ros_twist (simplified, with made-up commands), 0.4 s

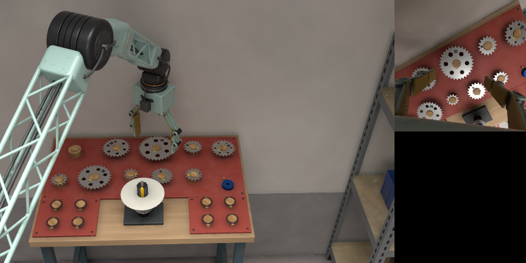R 885 -374 92, -3 1 -100, -58 -82 1, 152. Base. Camera -514 -428 1343, 76 -5 -65, -4 -100 3

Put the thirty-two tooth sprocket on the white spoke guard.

twist: {linear: {x: 0.079, y: -0.008, z: -0.092}, angular: {x: 0.01, y: 0.01, z: 0.17}}
gripper: {position: 0.152}
cmd_vel: {linear: {x: 0.000, y: 0.000}, angular: {z: 0.000}}
